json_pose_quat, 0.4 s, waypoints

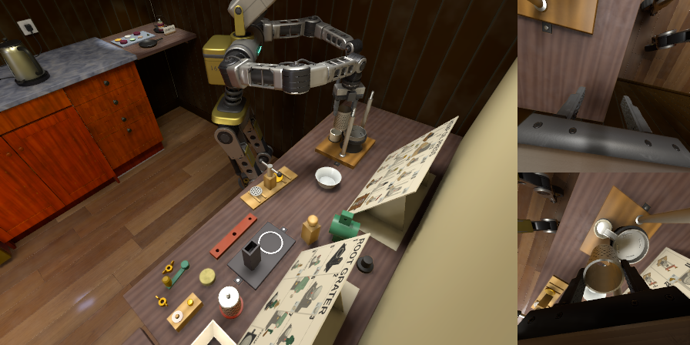R 499 -164 215, -1 0 -100, 97 26 -1, 60. L 525 131 163, 0 1 -100, -87 50 1, 65. Base. Camera 341 -1164 846, -15 68 -72, 98 18 -4
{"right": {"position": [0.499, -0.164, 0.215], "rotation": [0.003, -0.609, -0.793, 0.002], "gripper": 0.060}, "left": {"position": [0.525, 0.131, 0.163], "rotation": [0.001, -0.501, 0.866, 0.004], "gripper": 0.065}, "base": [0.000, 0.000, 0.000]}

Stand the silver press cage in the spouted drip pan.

{"right": {"position": [0.566, -0.149, 0.214], "rotation": [0.000, -0.606, -0.795, 0.000], "gripper": 0.050}, "left": {"position": [0.524, 0.131, 0.163], "rotation": [-0.002, -0.502, 0.865, -0.002]}}
